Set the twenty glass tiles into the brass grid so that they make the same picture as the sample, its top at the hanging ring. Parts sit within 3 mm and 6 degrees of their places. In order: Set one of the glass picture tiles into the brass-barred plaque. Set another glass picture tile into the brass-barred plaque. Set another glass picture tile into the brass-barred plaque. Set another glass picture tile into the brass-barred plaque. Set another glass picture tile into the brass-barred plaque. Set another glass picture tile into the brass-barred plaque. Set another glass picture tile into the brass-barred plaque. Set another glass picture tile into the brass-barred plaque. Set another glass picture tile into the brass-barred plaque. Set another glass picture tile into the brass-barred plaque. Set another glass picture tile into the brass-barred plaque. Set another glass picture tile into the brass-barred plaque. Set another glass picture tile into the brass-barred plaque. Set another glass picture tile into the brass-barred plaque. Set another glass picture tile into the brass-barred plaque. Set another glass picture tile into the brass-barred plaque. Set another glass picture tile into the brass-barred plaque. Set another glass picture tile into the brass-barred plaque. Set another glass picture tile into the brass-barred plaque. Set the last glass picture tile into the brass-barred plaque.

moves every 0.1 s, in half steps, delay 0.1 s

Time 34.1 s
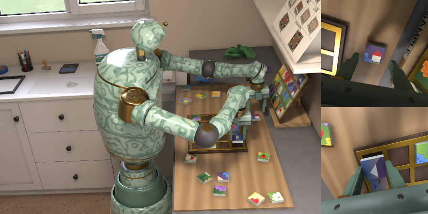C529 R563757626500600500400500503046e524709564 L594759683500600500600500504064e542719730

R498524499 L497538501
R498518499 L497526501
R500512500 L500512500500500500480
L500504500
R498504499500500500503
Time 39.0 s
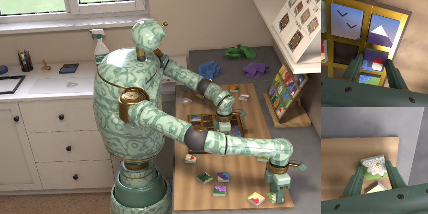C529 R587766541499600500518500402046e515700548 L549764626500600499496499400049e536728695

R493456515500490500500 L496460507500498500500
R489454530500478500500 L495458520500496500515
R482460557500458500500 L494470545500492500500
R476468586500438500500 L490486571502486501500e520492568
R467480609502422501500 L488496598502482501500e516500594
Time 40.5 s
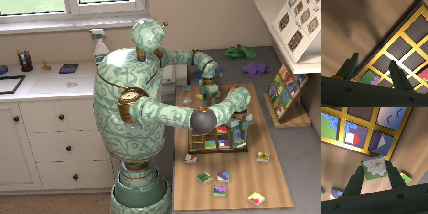C529 R562753615500600499588500548046e521688556 L539754696501600499542499409064e527717766

R462500624501410503500 L483504625502476501500
R465504612501418503500e532502582 L485506615502478501500
R470504596502430501500 L489508596503482499500
R479504566503450499500 L493506566503488499500
R486502538500470500500 L494502541500492500500
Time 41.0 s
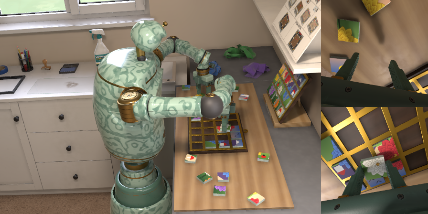C529 R551755648500600499521501598046e531686578 L534756729500600500561500421064e498705790

R494500517500486500500 L498500520500496500500
hold
hold
hold
hold
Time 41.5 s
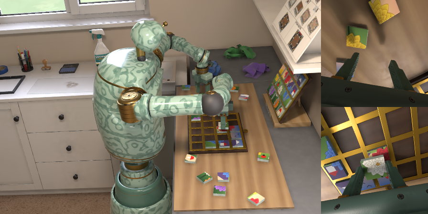C529 R550755652500600499512501599046e532686583 L534756733500600500563500422064e492700792

B499500501
B491496507
B478490518
B467486527
B465485529
B473488523
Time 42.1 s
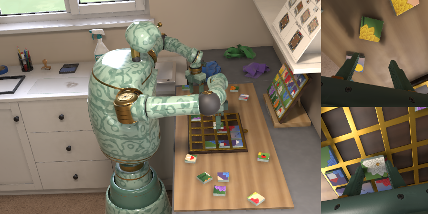C529 R542755654500600500507501600046e527686585 L521756735500600500566500425064e477700792

B488494511
R507504500
hold
hold
hold
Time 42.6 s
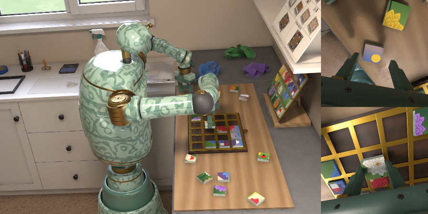C529 R535755656500600499503501600046e522686586 L511757736500600500569500428064e464700791

hold
hold
R498512499 L497518501
R494522499 L495534501
R494528499 L495540501
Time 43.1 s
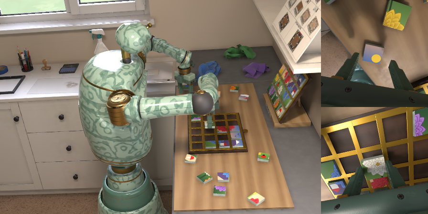C529 R534756656500600500503500600046e522687586 L511758736500600500569500428064e464700791

R497526498 L497538501
R498520499 L500526500
R500514500 L500512500500500500480
R500508500 L498504499
R498502499500500500503
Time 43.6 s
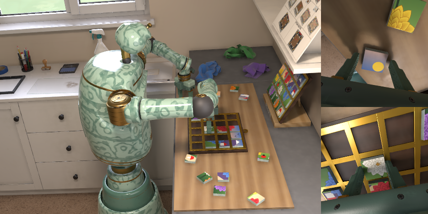C529 R534763656500600500503500600046e523691586 L510766736500600500569500428062e464703790

R498500499 L498500499
hold
hold
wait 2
R500484500 L500484500
R500468500 L501468498500498500500
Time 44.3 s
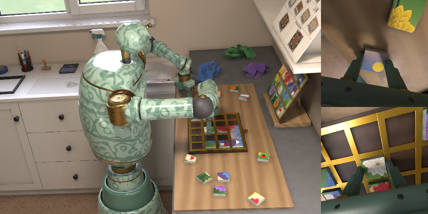C529 R533763656500600500503500600049e523691586 L510766736500600500569500428046e464703790

R500460493500504500500 L507458492500490500500
R499462483500510500515 L517456484500480500500
R502476462500522500500 L532462470502460501500
R505492438500534500500 L548472455501442503500
R508498414500548500500 L561484441499428502500
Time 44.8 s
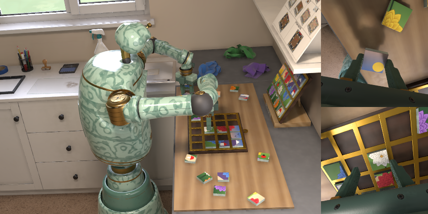C529 R534755652500600499512501599064e522686582 L514757732500600500581500441046e470705789

R508500397500558500500 L568494434500416500500
R508500390500560500500 L569498432502412501500
R506500389500562500500 L569498432502412501500
R506500389500562500500 L569498432500412500500
R506500389498562499500e446512416 L571500433500412500500
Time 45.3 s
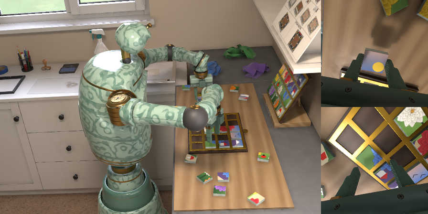C529 R537754625500600500561500580064e513687557 L533755715499600500599501514046e495712775

R508498390498562499500 L571500433500412500500
R508500390500562500500 L571500433500410500500
R508500390500562500500 L571500433498410499500e553492427
R507502392497560501500 L568502434498414499500
R505504403497554501500 L563506442500422500500
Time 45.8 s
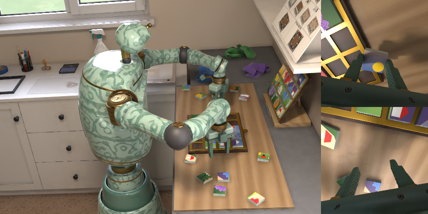C529 R540755594500600501595499531064e497689536 L553755697499600500556500583046e513709756

R503506418500546500500 L554508449500432500500
R503504441500534500500 L538508464499452497500
R502502466498520499500 L523506481499470497500
R501500487498508499500 L511504493498486499500
L503500499498496499500
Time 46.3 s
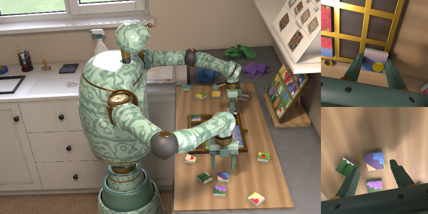C529 R541756575500600501600500495064e487691528 L565756686499600501507499600046e521706741

R498498499500500500500
hold
R499502502 L498500499
R499518502 L496510500
R498534499 L492520502
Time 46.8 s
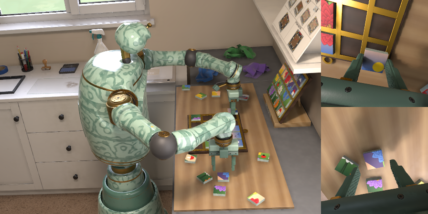C529 R541756574500600500600500492064e486691527 L566757685500600500503500600046e521706740

R498540499500498500500 L493524503
R499536502 L497522501
R499526502 L497518501
R498514499500500500480 L499512502
L500506500
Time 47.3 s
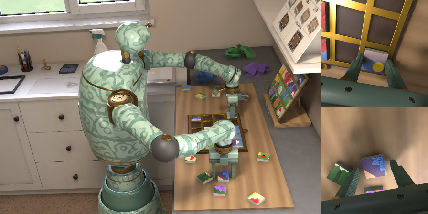C529 R541765574500600500600500493064e487695528 L565762685500600500503500600046e520710741

L500504500500500500503
R500500500
hold
hold
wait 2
R500484500 L498484499
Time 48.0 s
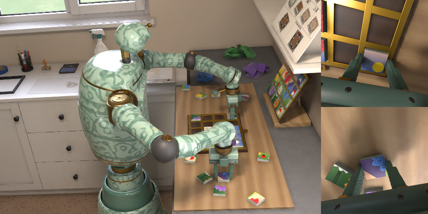C529 R541766574500600500600500493046e487695528 L565764685500600500503500600049e520710741

R501468503500502500500 L499468502
R499458509500510500500 L499458506
R500456516500522500500 L497458510500502500515
R504460533498540499500 L495472523
R505470545498560499500 L492490537
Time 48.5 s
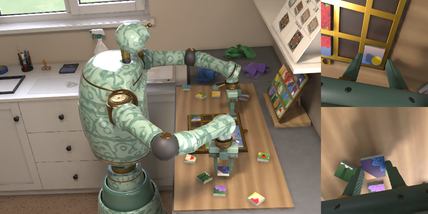C529 R541758576500600500599500485046e488692528 L565756686500600500504500600059e520706742

R507482558501576498500 L490498552500502500500
R507494565501586498500 L488500563500504500500e476508548
R506498567498590499500 L489498565e472508551
R506500567498590499500 L487500567500502500500
R506500567501590498500 L487500567500504500500
